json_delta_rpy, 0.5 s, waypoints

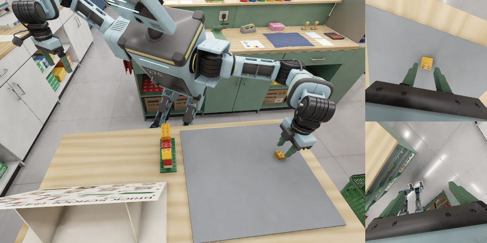R 434 -313 220, 0 0 -100, 0 -100 0, 110. L 266 651 60, 1 -1 -100, 78 63 0, 41. Base. Camera 789 495 625, -60 -33 -73, -49 87 0

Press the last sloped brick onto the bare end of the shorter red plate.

{"right": {"position": {"x": 0.2, "y": -0.1, "z": 0.0}}, "left": {"position": {"x": 0.4, "y": 1.1, "z": -4.6}, "rotation": {"roll": 0.6, "pitch": 0.0, "yaw": 1.0}}, "base": {"forward": 0.0, "left": -0.1, "turn_left": 0.0}}
